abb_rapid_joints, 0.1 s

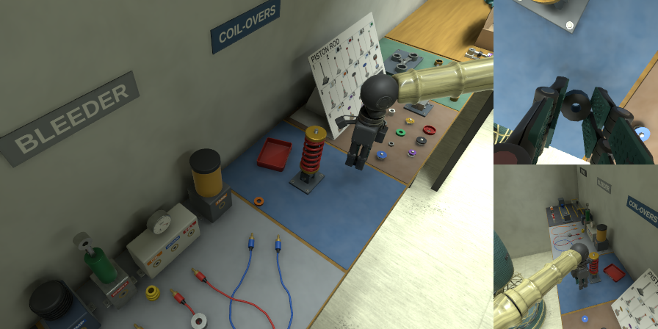R joints 130 57 51 112 -72 -79 -149, 675 -327 99, 0 0 -100, 26 -97 0, 28. Torso joints 484. Camera 429 372 818, 48 -47 -74, -71 -70 -1
MoveAbsJ [130.3,56.6,50.8,111.6,-71.8,-79.4,-149.0], vmax, fine, tool0;
g_MoveTo 28.2;
Set_torso [483.8];

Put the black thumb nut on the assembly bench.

MoveAbsJ [126.9,57.0,50.1,112.7,-75.3,-76.0,-146.3], vmax, fine, tool0;
g_MoveTo 0.0;
Set_torso [484.7];
